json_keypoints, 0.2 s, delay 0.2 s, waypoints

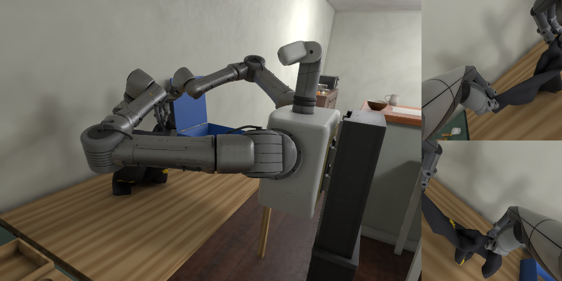R 689 -138 1094, -4 0 -100, 100 7 -4, 0, tips 16 38 135, 25 52 135, 8 55 137, -11 51 132. L 689 74 1094, -3 0 -100, -98 18 3, 0, tips 17 -39 135, 26 -52 135, 5 -54 136, -11 -51 132. Base. Camera -94 855 1426, 44 -84 -31, -87 -49 7
{"right": {"points": [693.7, -138.0, 1213.5, 679.0, -138.8, 1094.0, 698.9, -137.4, 1093.2], "thumb": [16.4, 38.2, 135.2], "index": [25.3, 52.2, 135.1], "middle": [7.7, 54.8, 137.0], "ring": [-11.1, 51.5, 131.7]}, "left": {"points": [692.7, 73.6, 1213.6, 679.3, 75.5, 1093.9, 699.0, 72.0, 1093.3], "thumb": [16.5, -38.7, 135.0], "index": [25.7, -52.4, 135.2], "middle": [5.5, -54.1, 136.5], "ring": [-11.3, -51.3, 131.6]}, "base": [0.0, 0.0, 0.000]}

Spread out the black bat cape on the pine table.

{"right": {"points": [664.1, -123.1, 1176.9, 646.8, -123.6, 1057.7, 666.7, -122.2, 1056.5], "thumb": [23.3, 84.7, 110.2], "index": [17.5, 28.8, 122.3], "middle": [4.8, 37.9, 127.2], "ring": [-11.1, 51.4, 131.7]}, "left": {"points": [664.5, 88.5, 1177.0, 647.5, 90.3, 1057.8, 667.2, 86.7, 1056.6], "thumb": [23.1, -84.4, 110.6], "index": [17.5, -28.6, 122.3], "middle": [5.4, -38.1, 127.4], "ring": [-11.3, -52.3, 130.9]}, "base": [0.0, -0.8, 0.000]}
